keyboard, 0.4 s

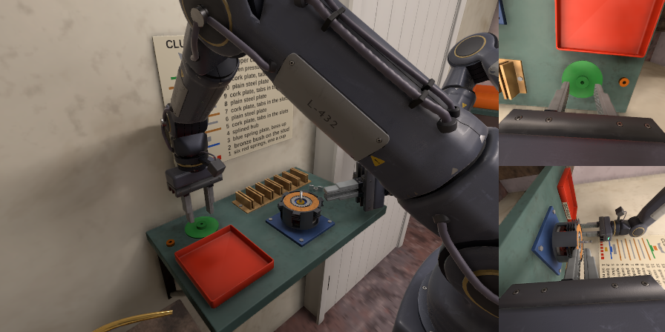R 172 332 532, -98 12 -14, -12 -99 -2, 6. L -129 364 521, 0 100 0, -78 0 -62, 41. Base. Camera 408, -2 43 90, 100 4 0

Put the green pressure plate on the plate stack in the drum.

R> z2 L> f21
